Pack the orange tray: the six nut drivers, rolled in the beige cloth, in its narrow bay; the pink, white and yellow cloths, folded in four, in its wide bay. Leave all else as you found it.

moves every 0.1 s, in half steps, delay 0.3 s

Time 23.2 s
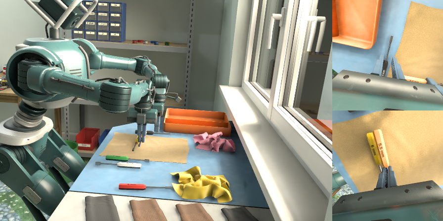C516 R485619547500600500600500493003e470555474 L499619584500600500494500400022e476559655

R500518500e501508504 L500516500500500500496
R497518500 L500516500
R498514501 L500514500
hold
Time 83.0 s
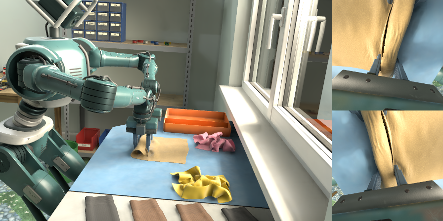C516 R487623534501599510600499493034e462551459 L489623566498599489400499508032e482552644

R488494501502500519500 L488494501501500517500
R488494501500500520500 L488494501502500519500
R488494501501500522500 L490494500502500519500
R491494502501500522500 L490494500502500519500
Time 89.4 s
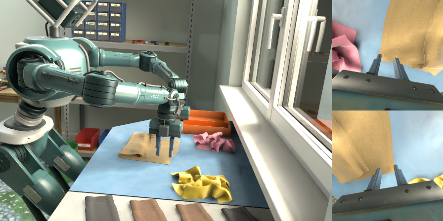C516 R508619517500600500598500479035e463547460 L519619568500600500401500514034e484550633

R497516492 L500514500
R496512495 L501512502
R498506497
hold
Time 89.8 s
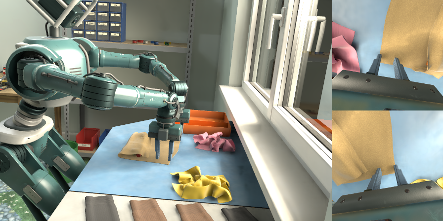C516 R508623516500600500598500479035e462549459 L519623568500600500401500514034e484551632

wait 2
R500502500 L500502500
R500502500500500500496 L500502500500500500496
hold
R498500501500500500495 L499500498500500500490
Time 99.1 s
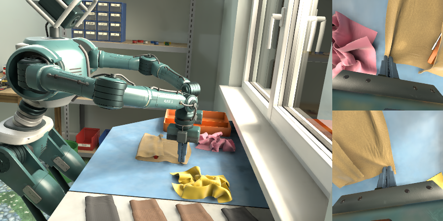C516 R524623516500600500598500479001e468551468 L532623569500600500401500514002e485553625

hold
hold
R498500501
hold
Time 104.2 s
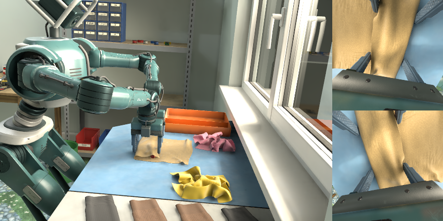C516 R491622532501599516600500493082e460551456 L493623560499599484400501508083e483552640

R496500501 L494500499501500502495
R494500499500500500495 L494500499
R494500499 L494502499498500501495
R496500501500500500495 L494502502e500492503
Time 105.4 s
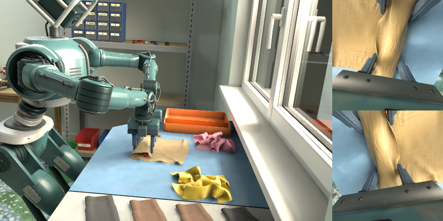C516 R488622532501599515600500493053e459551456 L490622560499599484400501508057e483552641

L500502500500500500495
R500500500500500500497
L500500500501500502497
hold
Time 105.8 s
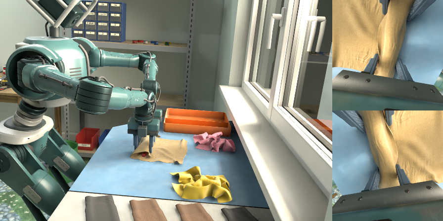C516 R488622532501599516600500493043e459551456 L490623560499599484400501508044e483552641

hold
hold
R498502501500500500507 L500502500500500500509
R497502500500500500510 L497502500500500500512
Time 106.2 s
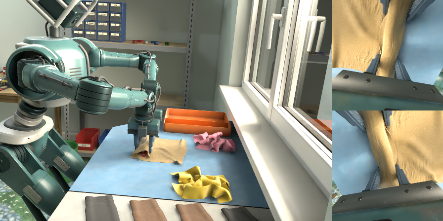C516 R488622532501599516600500493041e459551456 L490622560499599485400500508041e483551641

hold
R497500500500500500505 L498502501498500501506
L498500501
R498500501500500500503 L497500500500500500504
R497500500 L497502500
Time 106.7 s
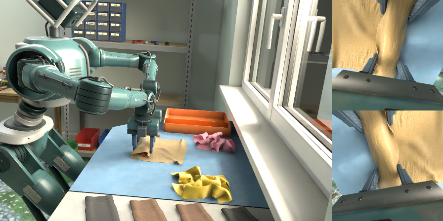C516 R488623532501599516600500493051e459551455 L489623560499599485400500508053e483552641

R496500501500500500504 L497502500500500500503
L496502501
R498500501
hold
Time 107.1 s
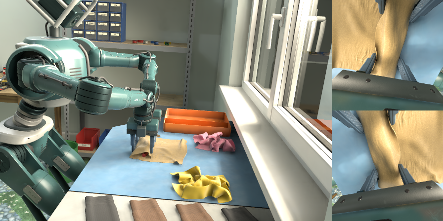C516 R487623532501599516600500493057e459551455 L489622560499599484400500508061e483552641

hold
hold
hold
hold
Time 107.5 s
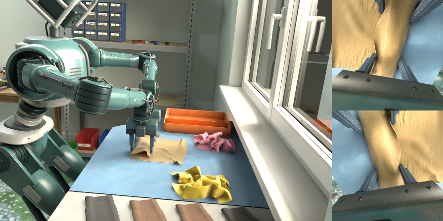C516 R487623532501599516600500493061e459551455 L489623560499599484400500508064e482552641

hold
R499496498500500500503 L500496500501500502504
R499492498500500500506 L500492500501500502507
R500488497 L500488500500500500500
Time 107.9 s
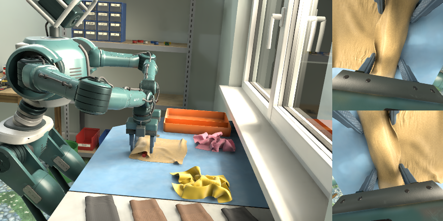C516 R487623532501599516600500493061e459551455 L488623560499599484400500508064e482552641

R500486497500500500503 L498488501
R499486498 L500486503
R499486498 L501486502500500500503
R502484499 L501484502
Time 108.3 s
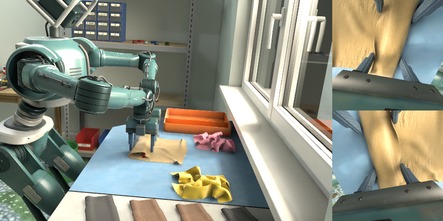C516 R487621532501599516600500493067e459550455 L488621560499599485400500508071e482551641

R502482499 L500482503
R505478496 L505478504
R508476494497500500500 L511474504
R515476493 L516474505503500500500
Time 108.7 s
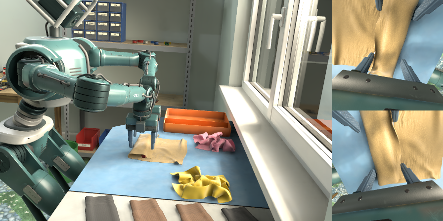C516 R487618531501599516600500493070e458549454 L488618561499599485400500508074e482549642

R518478494497500500500 L519478505503500500497
R523488490 L524488505503500500500
R527498489496500501495 L528498507504500499494
R529502488496500501500 L532502506504500499500
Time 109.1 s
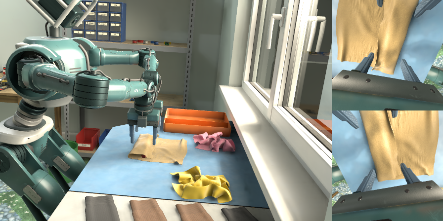C516 R489612530501599515600500493070e458546454 L491613562499599485400500508074e482547643

R530502487496500501491 L535502506504500499495e503492488
R532504486496502501500e507496510 L536502505504502499500
R535504486496502501494e510492513 L538502507504502499493
R536502485494500499500 L540504507504500499500
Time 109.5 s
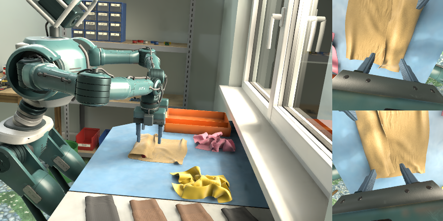C516 R494611528501599512600500493065e459546455 L497611563499599488400500508067e482546642

R538504484494500499493 L543506507504500499492
R541506484494502499500 L543506507506500501500
R542506483494502499492 L545506506507500500492
R544508482494502499500 L548508506506500498500
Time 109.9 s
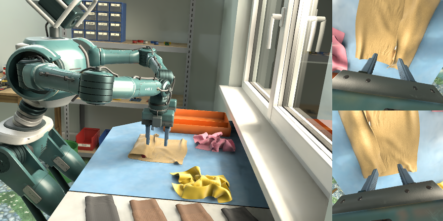C516 R502612525500600508600500492054e461545458 L505612564499600491400500508055e483545639

R544510482494502499491 L549510508506502498490
R545510480493502500500 L554512509506502501500
R545510480 L552510508506500501500
R529508488497502500500 L531506504
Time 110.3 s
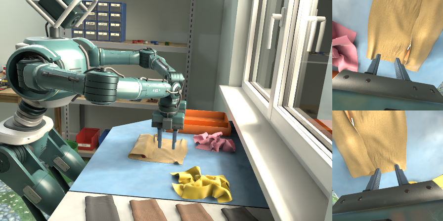C516 R511613521500600504600500491039e464546461 L516613565500600496400500509039e484546634

hold
L500500500500500497500
hold
hold
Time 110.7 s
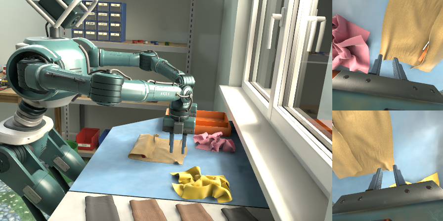C516 R520616517500600501599500489030e466547465 L526615567499600500400499509029e485548629

R500506500 L503506500
R500514500 L503514500
R499520498e503504500 L503520500
R499522498e501502502 L504522502
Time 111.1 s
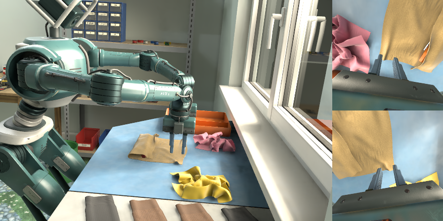C516 R520616517500600500599500489030e466547465 L525615567500600500400500509029e485548629

R499522498 L502522503
R499522498 L502522503
R500520497 L504520502e501502494
R500516497 L503516500e501500494
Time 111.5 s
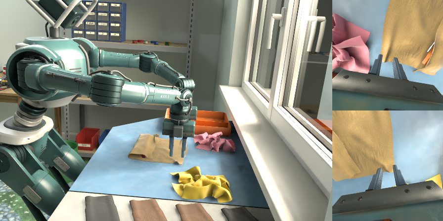C516 R520619517500600500599500489030e466548466 L526619567500600500400500509029e485550628

R500510500 L502508499
hold
hold
L500500500
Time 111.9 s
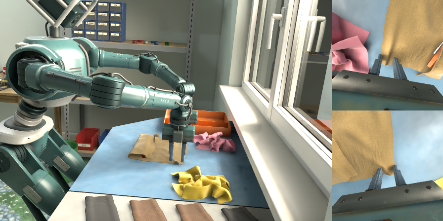C516 R520624516500600500599500489030e467550466 L527624568500600500400500509029e485551627

R500500500500500500497 L500500500500500500496
hold
R497500500 L498500501
hold
hold
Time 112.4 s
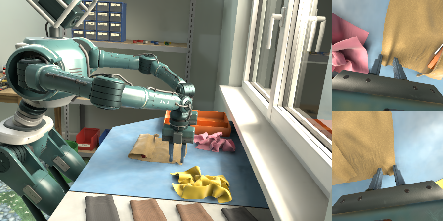C516 R519624516500600500599500489029e467550466 L527624568500600500400500509029e485552627

R502500499500500500496 L500500500500500500496
hold
R500500500
R498500501
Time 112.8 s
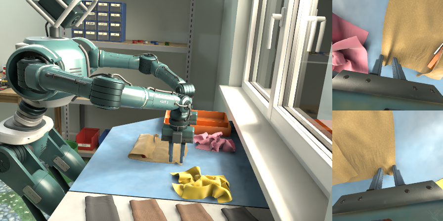C516 R519624516500600500599500489027e466550466 L527624568500600500400500509025e485552627

R498500501500500500496 L500500500500500500496
L497500500
hold
hold
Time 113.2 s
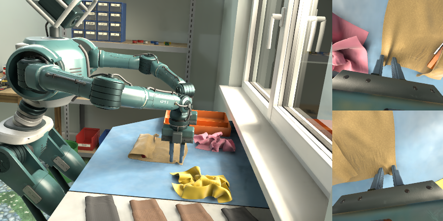C516 R519624516500600500599500489019e466550466 L527624568500600500400500509018e485552627

R500500500500500500495 L500500500500500500497
R497500500
hold
hold
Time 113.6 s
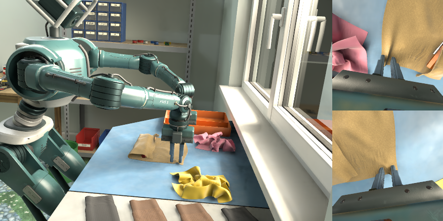C516 R519624516500600500599500489015e466550466 L526624568500600500400500509014e485552628

R500500500500500500497 L500500500500500500496
L498500501
hold
hold
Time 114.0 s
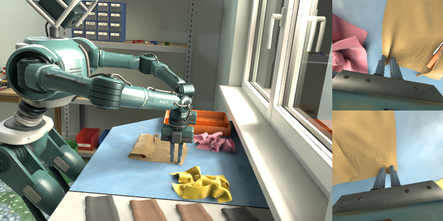C516 R519624516500600500599500489011e466550465 L526624568500600500400500509011e485552628

R500500500500500500497 L500500500500500500497
R498500501 L500500500500500500506
hold
hold
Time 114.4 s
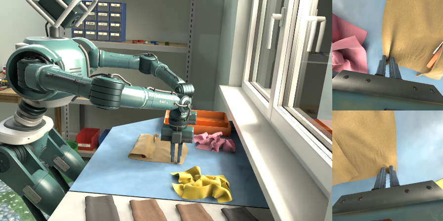C516 R519624516500600500599500489011e466550465 L526624568500600500400500509010e485552628

R499500498500500500495 L497500500500500500495
hold
hold
hold
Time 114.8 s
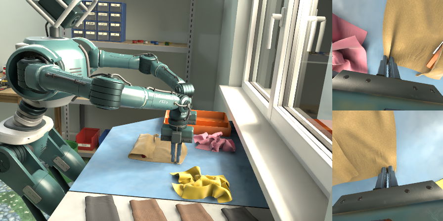C516 R518624517500600500599500489003e466550465 L526624568500600500400500509006e485552628

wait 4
R498494501 L497492500
R496486501499500498500 L496486501499500498500
R494482499499500496500 L496480501500500497500
R494482499 L493480500500500497500
R493482500500500497500 L492478499500500497500
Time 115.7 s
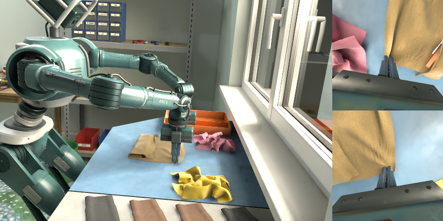C516 R518624516500600500599500489002e466550465 L525623568500600500400500510002e485551628

R491480502 L491476502499500496500
R487476502499500496500 L487472502499500496500
R481472502499500496500 L480470503499500496500
R477468503499500496500 L475464504501500494500
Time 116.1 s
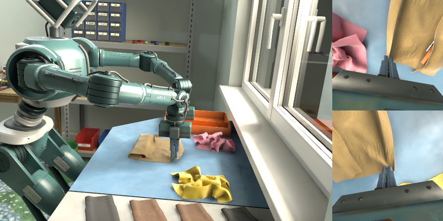C516 R517620516502600500599498489002e465548463 L524620568502600500400502509002e485549630

R475468504501500494500 L471462505501500494500
R472468503500500493500 L469464506501500494500
R470470503498500494500 L468466504501500494500e491472524
R468472504499500496500 L465470504500500493500e491472522
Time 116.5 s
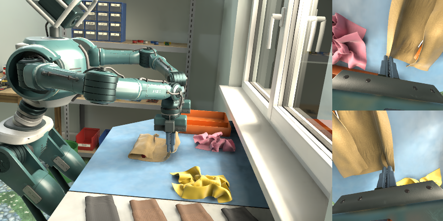C516 R514614517506600499599494489002e463545460 L521613568506600499401506509002e484545635

R465476504501500494500 L464474505
R462476503501500494500e482478483 L461476505499500496500
R462478503499500496500e486478488 L458476504500500493500
R462482503499500496500e486492485 L458480507500500493500
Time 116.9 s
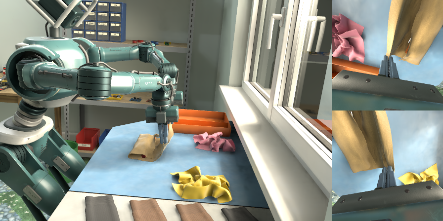C516 R506607518511599499599489489002e459541456 L513604570512599499401512509002e482539640

R462486503500500493500e485496484 L459486506499500496500
R462496503e488496487 L461494505499500496500
R465502504499500496500 L461502505501500494500
R465506504498500494500 L461508505501500494500
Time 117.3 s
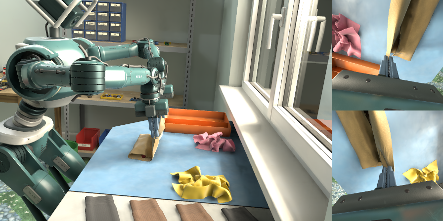C516 R498602519516599499598484489002e456538453 L504599571516599499402517509002e481535644

R465510504498500494500 L464508505501500494500
R467512503501500494500 L465510504501500494500
R470512503501500494500 L465512504501500494500
R470516503500500493500 L468518504500500493500
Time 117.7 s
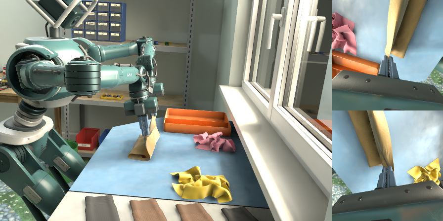C516 R490601520520598498597480490002e453538450 L495599572520598498403520509002e480534647

R472520503500500493500 L471524505500500493500
R474526502500500493500 L471530505500500493500
R475530504500500493500 L472532503500500493500e504508489
R477528503500500493500 L477532503500500493500
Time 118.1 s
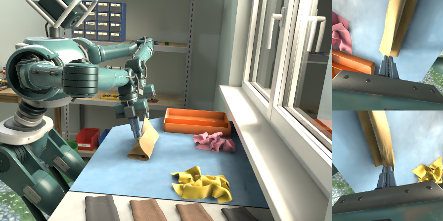C516 R484604521524597499596476490002e452539449 L488601573525597499404525509002e480535647

R480528503498500494500 L478530501500500493500
R484526502498500494500 L481530502500500493500
R486524501498500494500 L487528502498500494500
R488522501501500494500 L488526501499500496500
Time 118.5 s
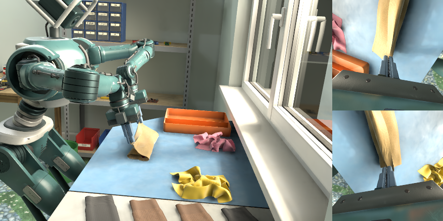C516 R478610521531595498595469490002e453543449 L481609574531595498405531509002e480537645

R491520502501500494500e504508502 L490526503501500494500
R491520502 L491524502
R493518500499500496500 L493522500500500497500
R496512501
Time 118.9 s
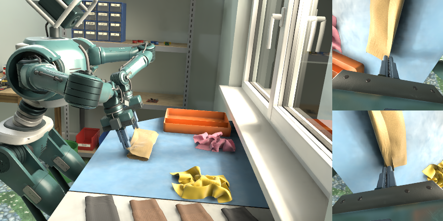C516 R474616522535594498593465490002e454547450 L478615574535594497407535509002e482541643

L498504501
hold
L500500500
hold
